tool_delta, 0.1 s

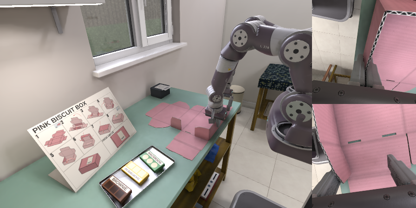R 365 556 935, -21 94 -27, -78 1 63, 94. L 286 550 753, 21 94 26, -78 0 63, 7. Base. Camera 600, -4 47 88, 100 8 0

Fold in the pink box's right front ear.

R511528504500500500499 L502500505500500499493 B500500500
